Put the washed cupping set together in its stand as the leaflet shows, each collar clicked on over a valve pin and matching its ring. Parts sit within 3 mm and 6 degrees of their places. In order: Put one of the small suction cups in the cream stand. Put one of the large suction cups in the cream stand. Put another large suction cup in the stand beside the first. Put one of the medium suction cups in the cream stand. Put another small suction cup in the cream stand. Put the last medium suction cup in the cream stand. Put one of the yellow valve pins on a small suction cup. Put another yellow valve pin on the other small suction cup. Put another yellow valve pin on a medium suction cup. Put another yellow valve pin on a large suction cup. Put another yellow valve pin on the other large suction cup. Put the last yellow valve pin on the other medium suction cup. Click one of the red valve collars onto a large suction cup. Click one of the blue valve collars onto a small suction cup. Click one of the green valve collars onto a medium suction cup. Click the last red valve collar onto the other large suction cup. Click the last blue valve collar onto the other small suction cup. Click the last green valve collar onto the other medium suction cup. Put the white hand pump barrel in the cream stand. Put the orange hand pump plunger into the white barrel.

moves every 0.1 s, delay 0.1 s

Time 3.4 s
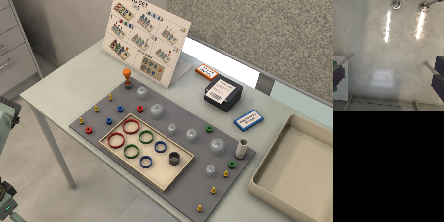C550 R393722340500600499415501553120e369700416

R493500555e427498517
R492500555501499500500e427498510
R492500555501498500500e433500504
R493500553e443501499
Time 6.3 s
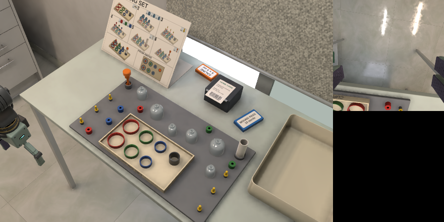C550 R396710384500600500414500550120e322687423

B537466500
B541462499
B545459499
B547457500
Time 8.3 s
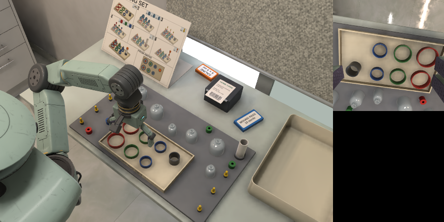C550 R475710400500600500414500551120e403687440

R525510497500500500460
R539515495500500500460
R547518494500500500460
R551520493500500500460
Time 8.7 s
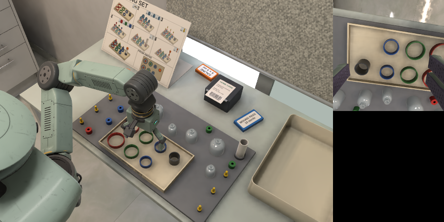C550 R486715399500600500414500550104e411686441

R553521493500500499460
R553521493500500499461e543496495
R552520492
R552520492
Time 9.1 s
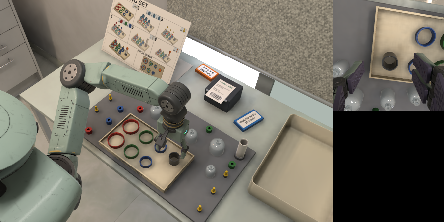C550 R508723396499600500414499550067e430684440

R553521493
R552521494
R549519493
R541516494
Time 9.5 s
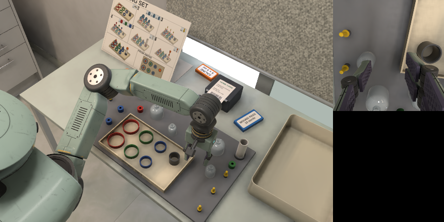C550 R529732394499600500414499550051e449686436

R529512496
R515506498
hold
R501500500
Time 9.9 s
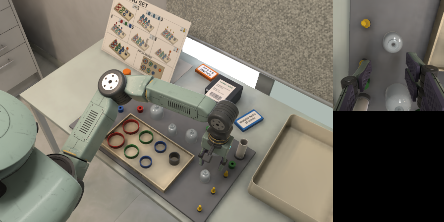C550 R540736392499600500414499550051e460689433

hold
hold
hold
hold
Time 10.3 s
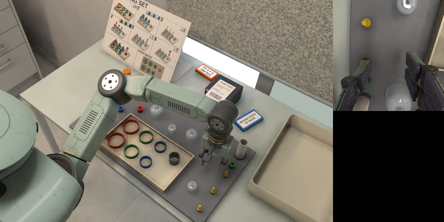C550 R540736392500600500414500550051e460689433

R492499492
R483498483
R474497476e494505505
R471497473e495508506
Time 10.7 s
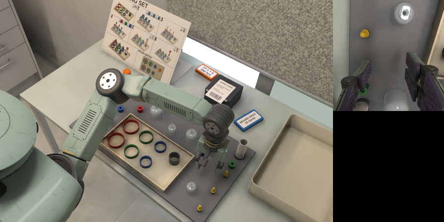C550 R535735388500600500414500551051e459688433

R473501475500500500500
R480502481
R490502490
R497501497
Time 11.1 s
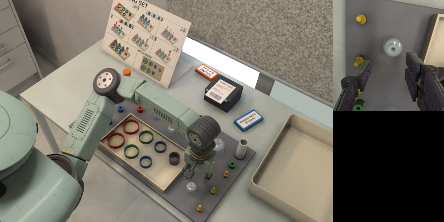C550 R526736378501600500414500551051e457689435

hold
hold
R496498497
R492497494
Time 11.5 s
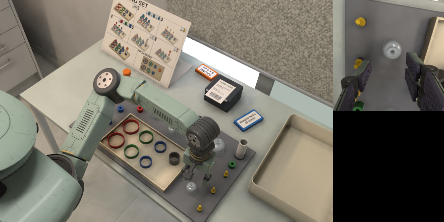C550 R525736378500600500414500550051e457689435

R491499494
R493502495
hold
R499501499
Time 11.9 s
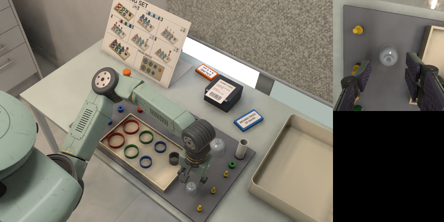C550 R522736376500600500414500550051e455689435

hold
hold
R500507499
R500515499
R500521500
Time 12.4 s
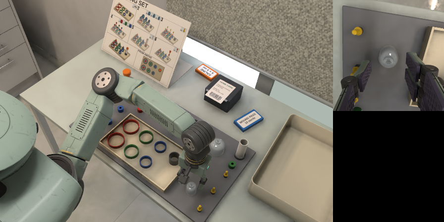C550 R522738375500600500414500550051e455689435

R501522500
R500519500
R500513500500500500479
R500507500
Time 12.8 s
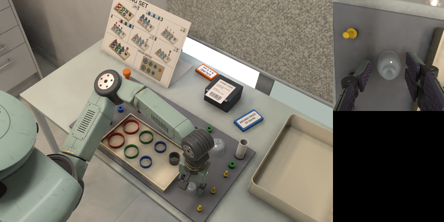C550 R522746375500600500414500551051e456693437

R500504500
hold
hold
hold
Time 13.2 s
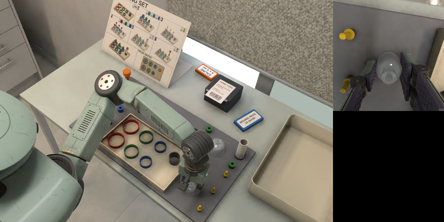C550 R522747375500600500414500551035e456694437

hold
hold
R499487501
R497475502
R485470510
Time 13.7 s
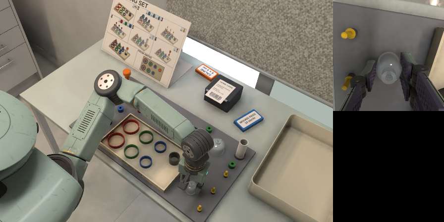C550 R522744376500600500414500550035e456693437

R472474518
R461484526
R457496529
R455503530
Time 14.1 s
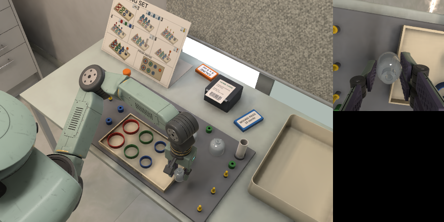C550 R510735383501600500414501550035e444690440

R454503530
R455503529
R457504528e443509504
R467506522e450497497
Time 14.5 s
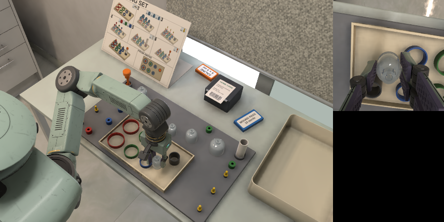C550 R491736396501600500414501551035e422697446

R478506514e465497496
R489505507e484501498
R496502503
hold
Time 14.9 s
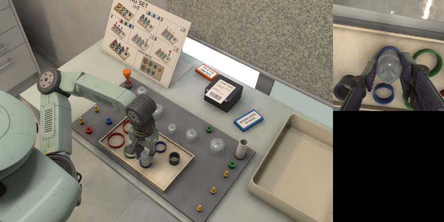C550 R483739401500600500414500551035e407697445

hold
R500504500
R500508501
R500510501
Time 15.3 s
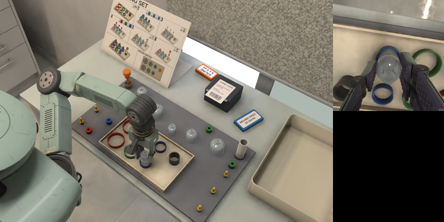C550 R483739401500600500414500551035e406698445

R500509500
R500509499
R500510500
hold
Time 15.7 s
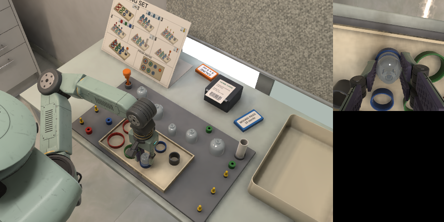C550 R483743401500600500414500551035e406700446

R500502500
hold
hold
R500500500500500500510
hold
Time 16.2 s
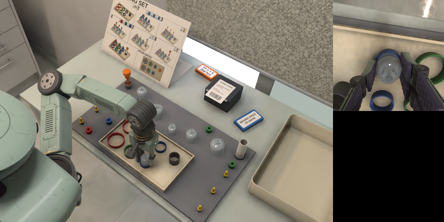C550 R483744401500600500414500551035e406700446

hold
hold
R501494500
R503483501
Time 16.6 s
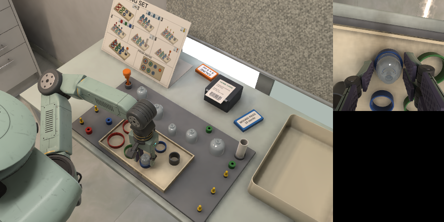C550 R483744401500600500414500550045e406700446

R511473503
R524468505
R536472508500500500526
R545482510
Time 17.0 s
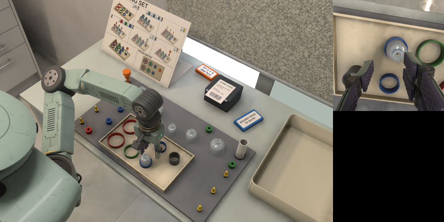C550 R489733403500600500414500551045e411695445

R550492512
R552497513
R553500513
R553500512
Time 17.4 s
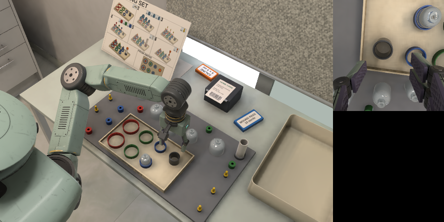C550 R510729408499600500414500550069e428691444

R552500512
R552501512
R552503512
R550505512
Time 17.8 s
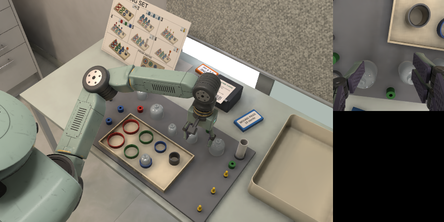C550 R532729413499600499414499550071e447691440

R541508510
R529512507
R517512505
hold
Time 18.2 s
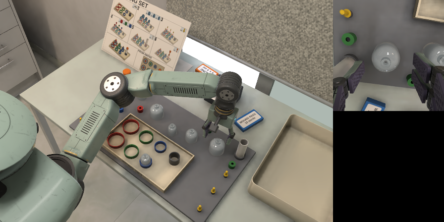C550 R547733417499600500414499550071e461694435

R502503501
hold
hold
R500508500
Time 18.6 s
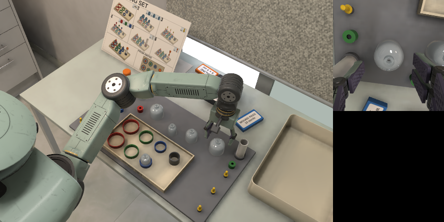C550 R548734417500600500414500550071e462694434

R500517499
R500524499
R500525499
R499522500
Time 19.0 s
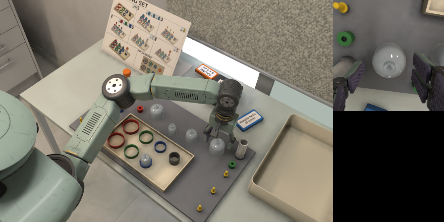C550 R548741417500600500414500550071e462697436

R500516500500500500479
R500508500
R500504500
hold
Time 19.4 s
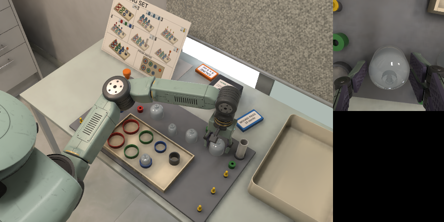C550 R548747417500600500414500550059e461700437

hold
R499487500
R496473500
R487460501
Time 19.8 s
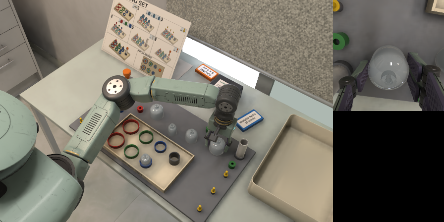C550 R548744417500600500414500550055e461700437

R477458503
R463467504e467481507
R451480504e456488513
R443494505e448495516
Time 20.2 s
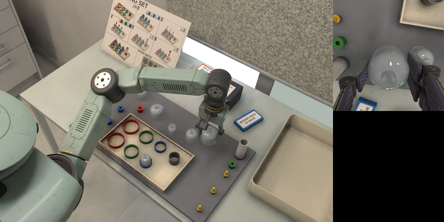C550 R536729418501600501414500550055e453692437

R442503505
R442507505
R443507505
R442507505
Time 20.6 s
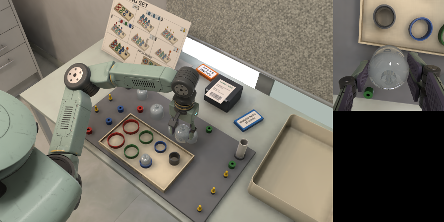C550 R512729420501600501414500550055e431692443

R442508505
R442508505e443510498
R443507505e438499489
R442507505e436501485
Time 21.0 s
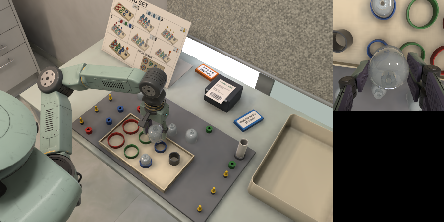C550 R488733421501600501414500550055e407696445

R443506505e439507483
R443508505e437505475
R446508505e441504471
R456508503e452501471
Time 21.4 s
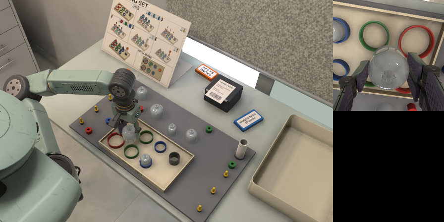C550 R465735423501600501414500550055e381697437

R469508502e466498475
R484506502e481495484
hold
R500500500
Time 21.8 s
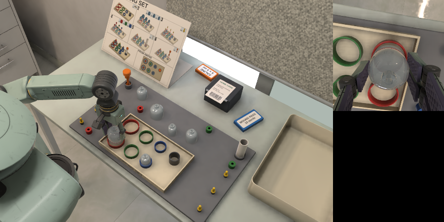C550 R454738424500600500414500550055e366697426

hold
R500501500
R500504500
R500508500
R500509501
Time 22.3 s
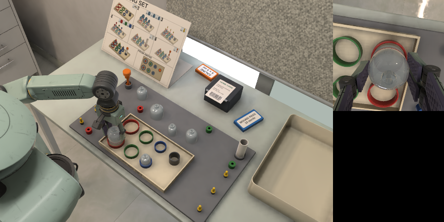C550 R454739424500600500414500550055e366697426

R500510501
R500510500
R500509499
R499505500
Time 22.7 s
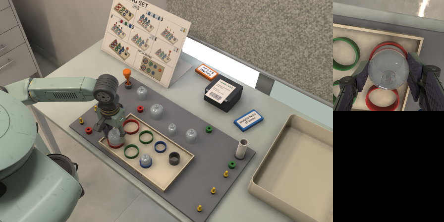C550 R454743424500600500414500550055e365699427

hold
hold
hold
R500500500
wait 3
R500500500500500500510
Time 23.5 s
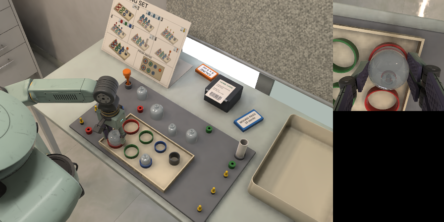C550 R454744424500600500414500550055e365700427

hold
hold
hold
R500495501
